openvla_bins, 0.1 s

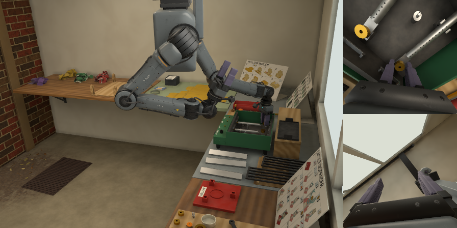R 248 -197 1335, 41 -84 -36, -11 -44 89, 94. L 601 54 2041, 5 93 37, -27 -35 90, 31. Base. Camera 932, -5 -92 -38

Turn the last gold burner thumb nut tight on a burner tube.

128 128 128 128 128 128 255 128 128 128 126 87 112 84 128 128 128
